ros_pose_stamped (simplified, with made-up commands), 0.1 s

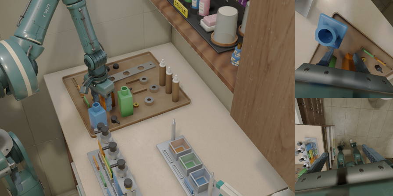R 416 -9 353, 0 0 -100, 0 -100 0, 110. L 52 488 72, 0 2 -100, -99 -14 0, 61. Base. Camera 989 -34 1063, -58 46 -67, 63 78 -2
right_pose: {position: {x: 0.4162, y: -0.0092, z: 0.3531}, orientation: {x: -1.000, y: 0.000, z: 0.000, w: 0.000}}
right_gripper: {position: 0.1100}
left_pose: {position: {x: 0.0516, y: 0.4883, z: 0.0721}, orientation: {x: -0.756, y: 0.654, z: 0.005, w: 0.008}}
left_gripper: {position: 0.0613}
base: {forward: 0.0000, left: 0.0000, turn_left: 0.000}

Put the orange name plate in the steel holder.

right_pose: {position: {x: 0.4163, y: -0.0091, z: 0.3531}, orientation: {x: -1.000, y: 0.000, z: 0.000, w: 0.000}}
left_pose: {position: {x: -0.0037, y: 0.4805, z: 0.0690}, orientation: {x: -0.727, y: 0.687, z: 0.005, w: 0.003}}
